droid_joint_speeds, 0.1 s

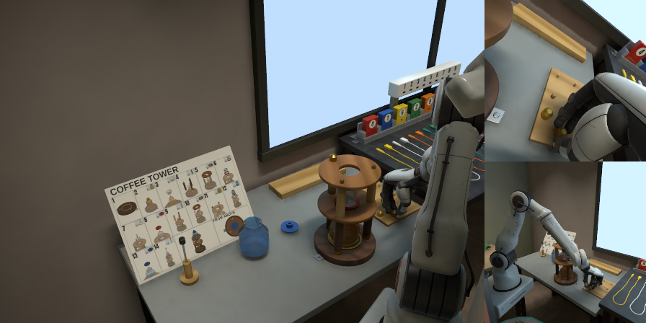R joints 73 19 122 60 30 -110, 316 -468 33, 0 1 -100, 87 -50 -1, 12, tips 22 48 176, 34 81 178, 9 82 178, -14 57 90, -30 56 81. Torso joints 396. Base. Camera -84 663 935, 59 -62 -52, -75 -66 -7

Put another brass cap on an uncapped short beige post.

[0.00, -0.12, -0.02, -0.28, 0.07, 0.28, 1.00, 0.000, 0.000, 0.000, 0.000, 0.000, 0.000, 0.000, 0.000, 0.000, 0.000, -0.001, -0.012, 0.000, 0.000, 0.000, 0.001, 0.000, 0.000, 0.00]
